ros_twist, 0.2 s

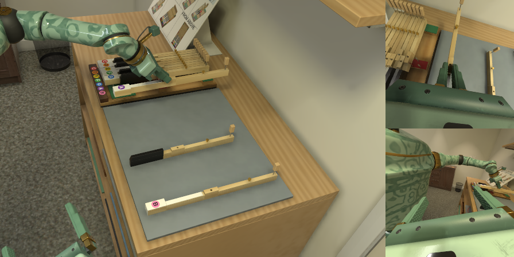R 396 -62 241, -41 91 -7, 83 41 38, 110. L 648 513 142, 68 18 -71, 26 -96 0, 11. Base. Camera 553 -405 814, 16 71 -69, 99 -12 10

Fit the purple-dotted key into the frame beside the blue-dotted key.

right_twist: {linear: {x: 0.000, y: 0.000, z: 0.000}, angular: {x: 0.00, y: 0.00, z: 0.00}}
right_gripper: {position: 0.110}
left_twist: {linear: {x: -0.062, y: 0.218, z: -0.007}, angular: {x: -0.01, y: -0.03, z: -0.01}}
left_gripper: {position: 0.000}
cmd_vel: {linear: {x: 0.000, y: 0.000}, angular: {z: 0.00}}
